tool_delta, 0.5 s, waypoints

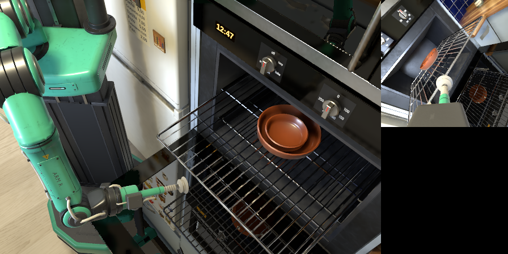R -12 790 405, 89 28 36, 7 69 -72, 40. Camera 800, 0 80 60, 100 0 0

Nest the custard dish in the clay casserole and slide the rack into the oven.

R490499525513495496500
